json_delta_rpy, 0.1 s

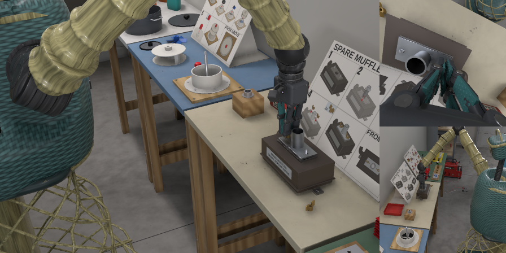R 672 -331 117, 0 0 -100, -10 100 0, 4. Base. Camera 45 -1319 812, 28 82 -50, 93 -36 -7

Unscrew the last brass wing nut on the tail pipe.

{"arm": {"position": {"x": -0.5, "y": 1.0, "z": -0.9}, "rotation": {"roll": -0.1, "pitch": 0.0, "yaw": 12.5}, "grip": 0.00}}
